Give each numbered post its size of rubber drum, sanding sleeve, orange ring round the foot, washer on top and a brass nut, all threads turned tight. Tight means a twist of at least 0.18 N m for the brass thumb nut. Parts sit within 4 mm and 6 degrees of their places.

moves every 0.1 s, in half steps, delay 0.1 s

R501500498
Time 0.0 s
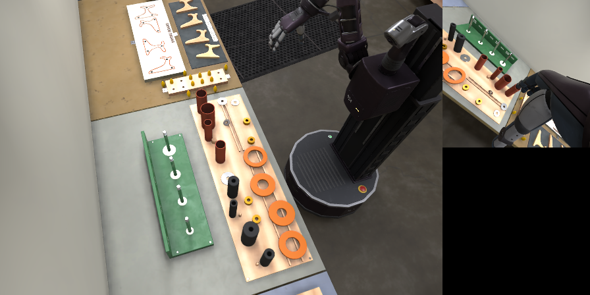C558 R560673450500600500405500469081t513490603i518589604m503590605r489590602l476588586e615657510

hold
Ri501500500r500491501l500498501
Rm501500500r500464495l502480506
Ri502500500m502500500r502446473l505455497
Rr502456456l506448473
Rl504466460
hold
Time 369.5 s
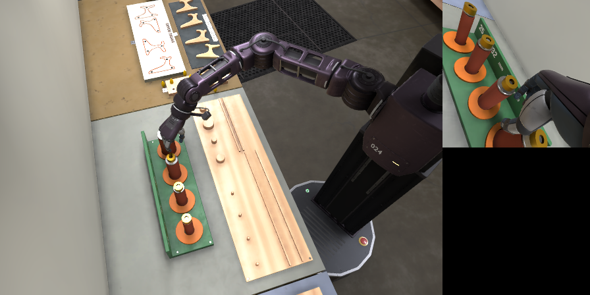C558 R470723386499600498432498427022t512514604i513562605m506537563r492534555l482533550e541667438

R507498444
R502498429i500503500
R507498425i500509501e478494467
R489500447i499517502e479492464
R468500482i499512501
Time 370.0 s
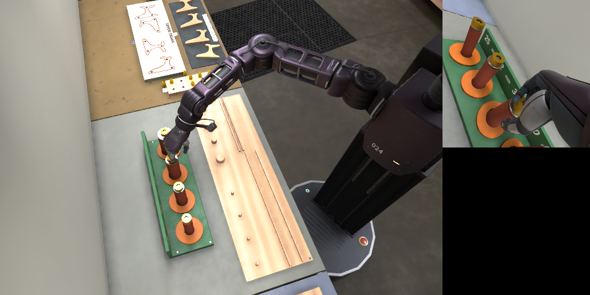C558 R471723372499600499432498427023t513514604i513563605m506537563r492534555l482533550e537666431

R479500527i500502500
R499500554i500498500
R502498570
R498500571i500493500
R515500550i500484500
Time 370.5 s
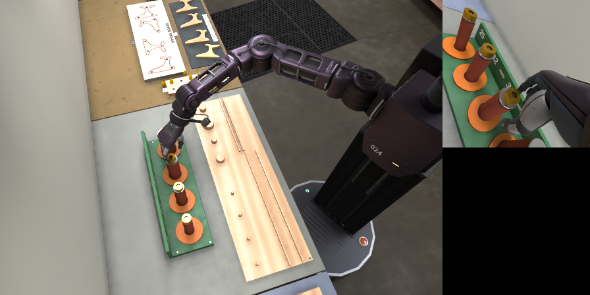C558 R467724383500600499432499427028t513514604i512572605m506537563r492534555l482533550e539667435

R536498515i501486499
R527496471i500497500
R506498442i500501500
R502500427
R508500427i500509501
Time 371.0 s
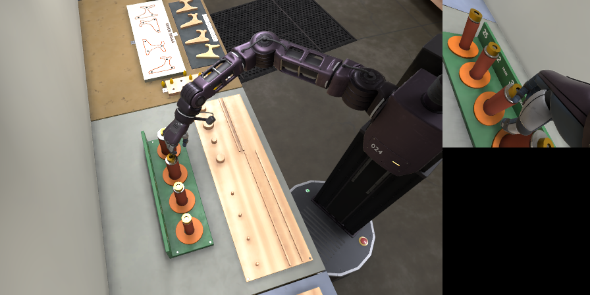C558 R471723378499600499432499427016t513514604i514550602m506537563r492534555l482533550e539667435

R489500449i499517503
R468502484
R479502527i499502500
R499500554i500498500
R502498570
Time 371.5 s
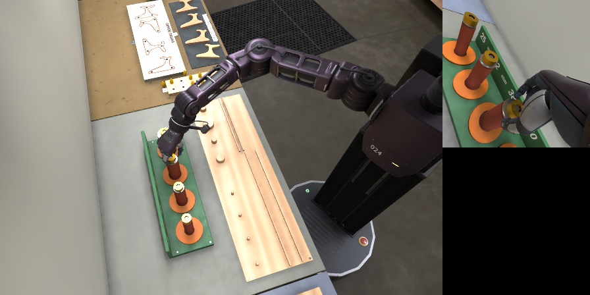C558 R468724376500600498432498427027t513514604i513571605m506537563r492534555l482533550e537667432

R498498571i500493500
R516500549i500484500
R535498513i501489499
R527498471i500498500
R507498444i500502500
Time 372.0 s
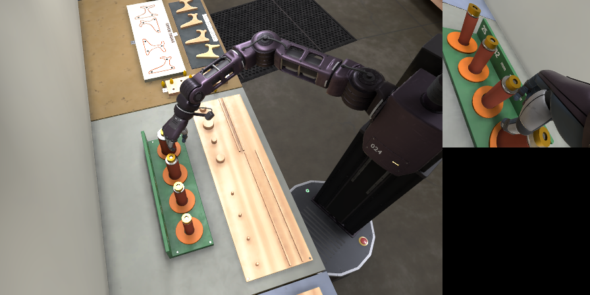C558 R471723384499600498432498427022t512514604i513561605m506537563r492534555l482533550e541667438

R504498428e477494465
R507498425i500509501
R489502447i499516503
R467504478i499512502
R467502508i500502500
